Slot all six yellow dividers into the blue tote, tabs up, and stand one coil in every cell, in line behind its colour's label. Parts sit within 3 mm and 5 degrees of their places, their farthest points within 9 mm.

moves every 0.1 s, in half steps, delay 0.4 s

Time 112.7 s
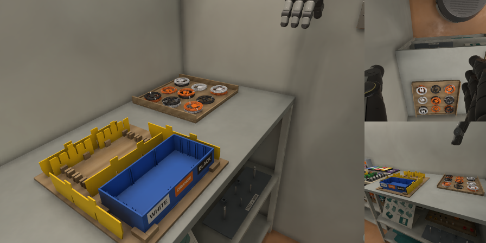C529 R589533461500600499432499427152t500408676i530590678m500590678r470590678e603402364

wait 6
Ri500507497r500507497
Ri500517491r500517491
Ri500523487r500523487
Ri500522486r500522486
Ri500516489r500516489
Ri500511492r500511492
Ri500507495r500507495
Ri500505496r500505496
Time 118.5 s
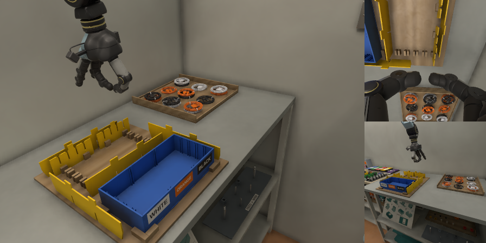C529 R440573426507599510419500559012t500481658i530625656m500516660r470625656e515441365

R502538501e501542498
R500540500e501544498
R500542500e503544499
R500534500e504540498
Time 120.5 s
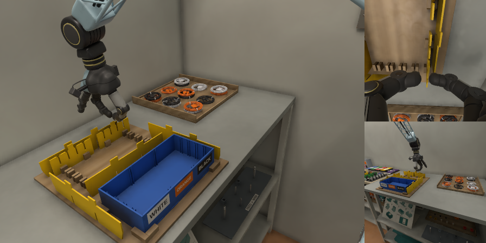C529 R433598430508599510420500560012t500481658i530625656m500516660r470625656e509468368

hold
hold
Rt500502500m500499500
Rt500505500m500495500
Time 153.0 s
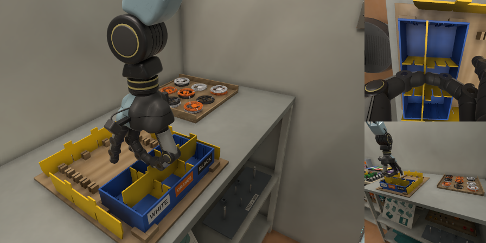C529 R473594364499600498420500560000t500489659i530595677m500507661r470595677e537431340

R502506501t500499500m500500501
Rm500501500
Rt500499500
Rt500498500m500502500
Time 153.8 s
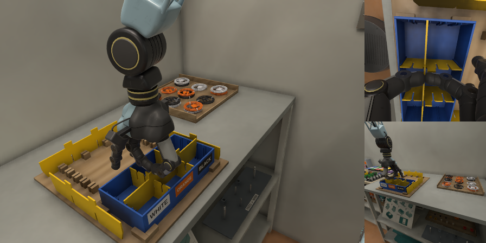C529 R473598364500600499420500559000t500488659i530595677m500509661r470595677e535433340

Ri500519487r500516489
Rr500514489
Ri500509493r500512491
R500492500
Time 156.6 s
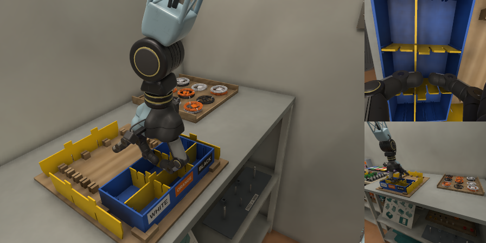C529 R475603375492600505420490559008t500484657i530622659m500515660r470623659e534434344

R437478524497500498500t500502498
R413490534497500498500
R399498540498500496500t500501499
R392500540498500496500
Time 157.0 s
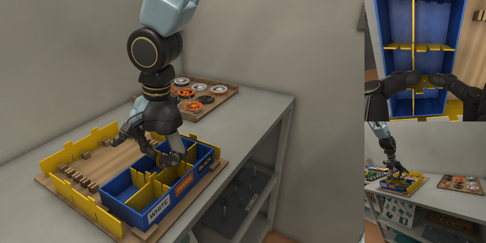C529 R473596376492600506420490559011t500481660i530622659m500515660r470623659e537432343

R391500541498500496500
R391500541497500498500
R393500542498500499500
R393502542498500499500
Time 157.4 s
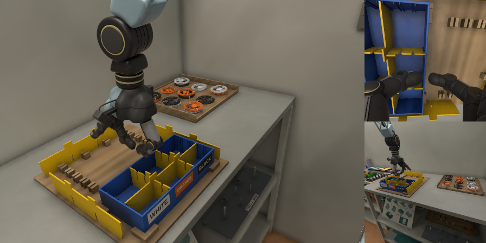C529 R456594383495600503420494559010t500482658i530622659m500515660r470623659e527440348

R394500541498500499500
R399500540498500499500
R416500534498500499500
R440502524
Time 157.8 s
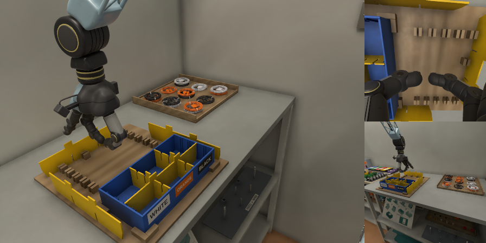C529 R434594391498600501420498560009t500483658i530622659m500515660r470623659e515453353

R466500513
hold
hold
R500500500
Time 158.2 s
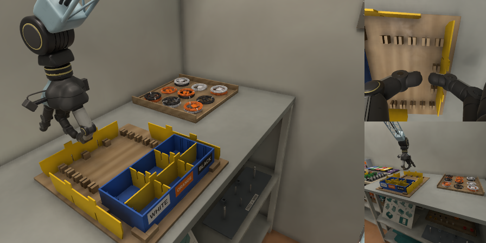C529 R415595398500600499420501560009t500483658i530622659m500515660r470623659e505467358

hold
hold
R497502505
R489506509
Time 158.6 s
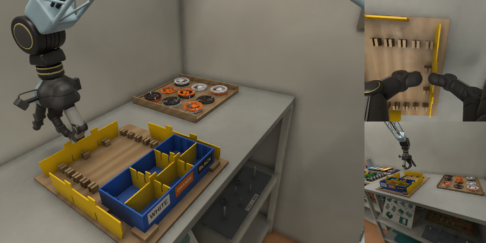C529 R412595399499600499420500560009t500483658i530622659m500515660r470623659e504468358

R480514515501500498500
R476518517
R483520515
R490520510
R497518505
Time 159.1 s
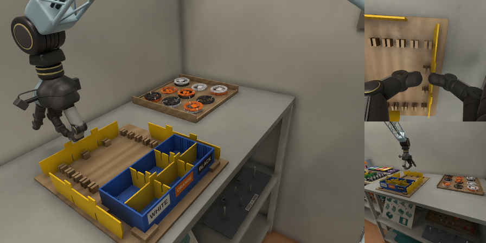C529 R410595400499600499420500560009t500483658i530622659m500515660r470623659e502471359

R497518501
R500514500
R500508500
hold
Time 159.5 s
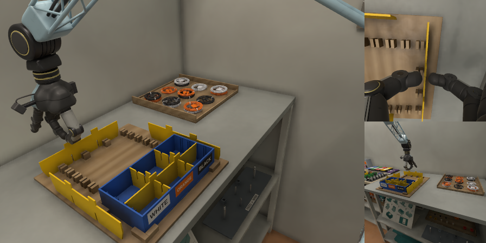C529 R407599403500600500420500560009t500483658i530622659m500515660r470623659e499476360

hold
Rt500502500i500502498m500498500r500502498
Rt500505500m500495500
hold
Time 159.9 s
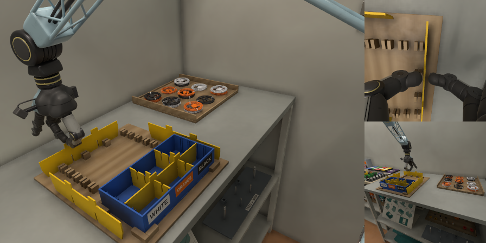C529 R407602403500600500420500560009t500483658i530622659m500515660r470623659e499477361

Rt500505500i500503497m500495500
Rt500504500m500495500
Rt500504500
Rt500502498m500495497
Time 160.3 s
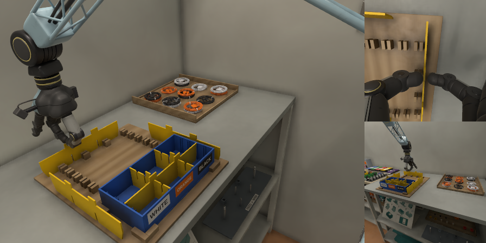C529 R407602403500600500420500560003t500486658i530621660m500512660r470622660e499477361

Ri500502498r500501499
Rt500503498i500501499m500494497
Rr500499500
Ri500501499
Rt500504498i500501499m500494497r500500499
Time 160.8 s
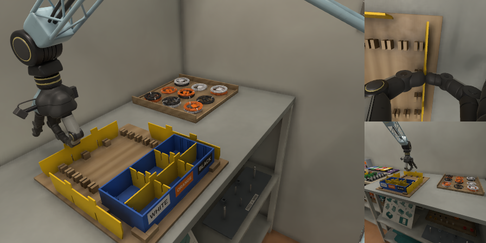C529 R407602403500600500420500560000t500489658i530620661m500509660r470621660e499476361

hold
Rt500505497i500501499m500492496r500503497
R500498500
R502490501t500506497m500491495r500504497
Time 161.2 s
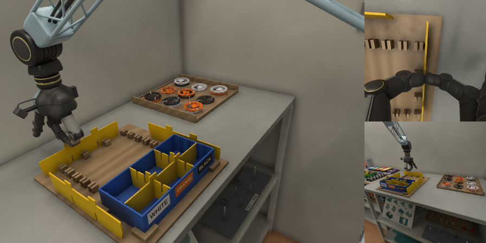C529 R407602403500600500420500560000t500489658i530618663m500508660r470616664e499476361

R503472499
R503450499t500507496i500502498m500490494r500504497
R504430498m500489493
R508414496
R521414488t500508495i500503498m500487492r500499500
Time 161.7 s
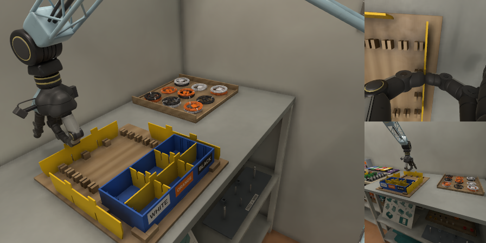C529 R407601403500600500420500560000t500489658i530615665m500508660r470614666e500475360

R542430475
R563458461t500509494m500486491r500499501
R583480448497500501500t500510494i500501499m500485491r500494504
R595494440
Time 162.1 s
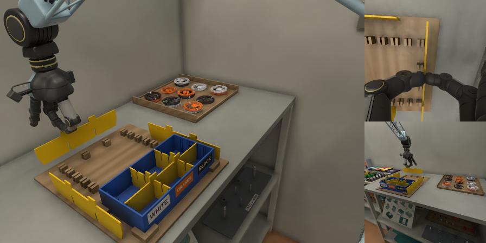C529 R408586403500600500420500560000t500489658i530612667m500508660r470617664e505466358

R601498439t500511493m500484489r500498501
R600498440498500499500
R598498439496500499500t500512492i500502499m500482488r500507495
R600498440
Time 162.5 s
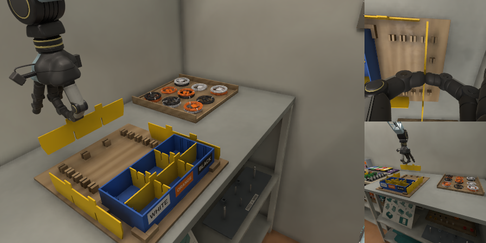C529 R421578394499600500420499560000t500489658i530614666m500508660r470613666e517450352

R601498439i500501499m500480487
R599498438498500499500
R599500438496500499500t500513491i500498501m500479486r500503498
R598500439i500496502
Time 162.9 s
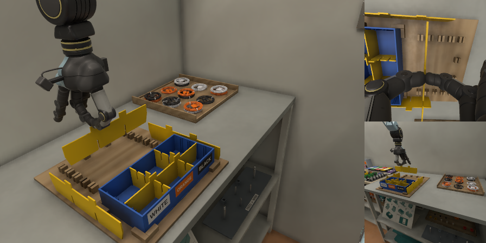C529 R442578382498600498420499559000t500489658i530612667m500508660r470608670e530437346

R597500441t500514490i500495503m500478484
R583506448498500499500i500494504m500477484r500501499
R560518463t500515489i500493504
R533526481m500476483r500499500
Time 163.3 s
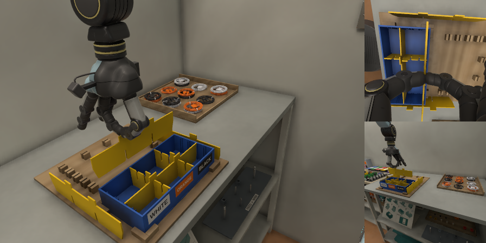C529 R462578369497600497420500560000t500489658i530611668m500508660r470610669e544428339

R512526494
R504518498t500516488i500496502m500475481r500502498
R500508500498500499500
Rt500517488i500495502m500474481r500504497
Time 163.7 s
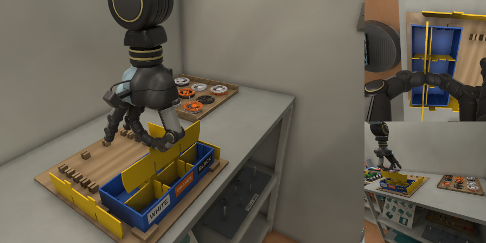C529 R477580360497600496420500560000t500489658i530604672m500508660r470608670e551424335

Rm500473480
hold
Rt500518487i500498501m500473479r500505497
R502504501502500501500
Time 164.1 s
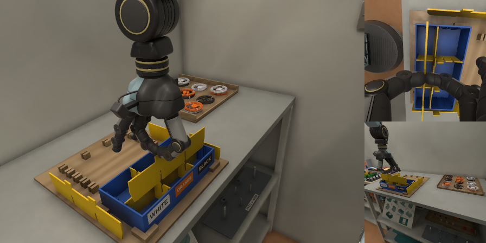C529 R478583359498600496420501560000t500489658i530600674m500508660r470604673e549425336

R500510500
R500516500
R500520500
R500522500
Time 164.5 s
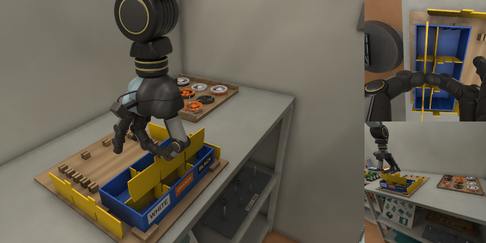C529 R478583359498600496420501560000t500489658i530596676m500508661r470606672e549425336

R500522500501500503500
R500522500
R502520501
R500514500
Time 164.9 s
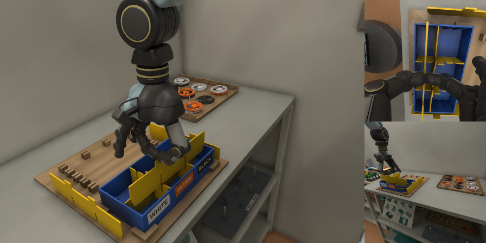C529 R478587359497600496420500560000t500489658i530595676m500508661r470608670e546426337

R500510500
hold
hold
hold
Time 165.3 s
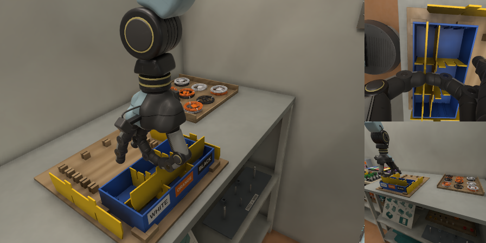C529 R478591359496600496420499560000t500489658i530595676m500508661r470608670e544427339

R500504500501500498500
R500506500
R498510499502500497500
R499514497505500496500
R499522497505500496500
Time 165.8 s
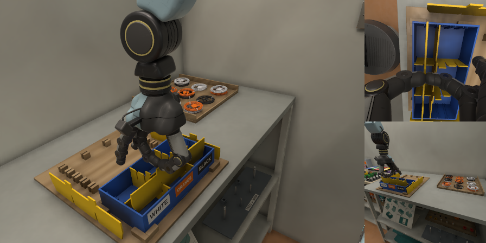C529 R478591359496600497420499560000t500489658i530595676m500508661r470608670e543428339

R501528498
R500526500501500498500
R500520500t500514491m500478485
Rt500505497m500492496
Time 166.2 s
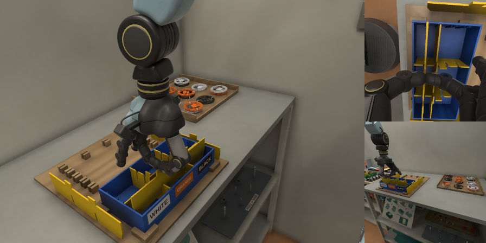C529 R478593359499600499420500560000t500489658i530595676m500508661r470608670e540429337

R502506501t500499500m500500501
Rm500501500
Rt500499500
Rt500498500m500502500
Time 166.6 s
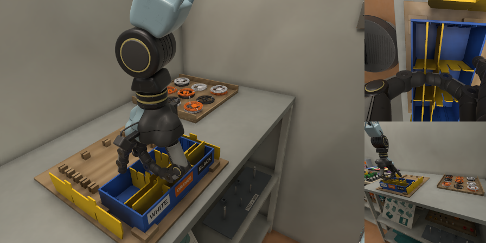C529 R478598359500600500420500560000t500489658i530595676m500508661r470608670e537431337

Rt500496500m500504500
Rt500492500i500510495m500508500r500505496
Rt500495500i500517491r500511492
Ri500517490m500504500
R500498500i500516489r500508494
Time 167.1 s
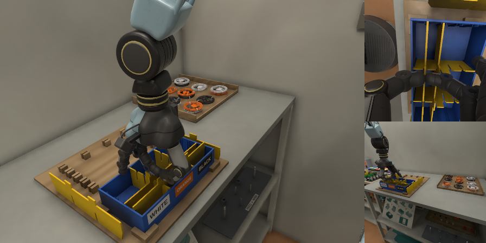C529 R478598359500600500420500560000t500487658i530595676m500510661r470608670e537431338

R499490502i500514489m500499499r500505496
R502484504r500505496
R505484518502500504500t500501500i500507495
R509492533505500506500r500505496
